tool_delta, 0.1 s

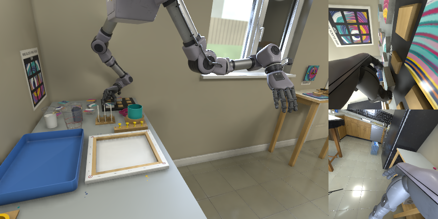R 525 222 705, 30 95 2, -9 5 -100, 96, tips 15 -12 123, 26 105 124, 5 106 125, -16 106 122, -40 102 103. L -353 434 1147, 28 57 -77, 91 11 41, 33, tips 14 -14 124, 23 -79 126, 5 -45 63, -12 -43 55, -28 -40 50. Base. Camera 474, 2 37 93, 100 -6 0

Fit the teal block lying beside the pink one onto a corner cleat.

R500500500 L505501503500500500485t504485498i499515498m500500500r500500500l500501501 B500500500
